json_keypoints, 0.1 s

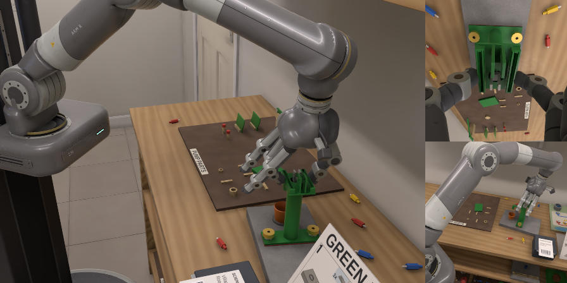R 704 -4 197, -12 20 -97, -90 -43 2, 44, tips 0 -35 175, 30 106 172, 0 33 177, -30 102 173. Camera 818 -793 675, -31 83 -46, 94 35 0
{"arm": {"points": [718.4, -27.9, 314.0, 733.3, 9.7, 196.6, 675.4, -18.1, 197.9], "thumb": [0.0, -34.9, 175.4], "index": [30.3, 105.8, 171.7], "middle": [0.0, 32.7, 177.2], "ring": [-30.3, 102.4, 173.4]}}

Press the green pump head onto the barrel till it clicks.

{"arm": {"points": [718.4, -27.8, 307.9, 726.8, 6.5, 190.6, 682.2, -14.9, 191.6], "thumb": [0.0, -7.2, 166.0], "index": [30.3, 108.8, 169.5], "middle": [0.0, -9.9, 159.5], "ring": [-30.3, 102.1, 173.6]}}
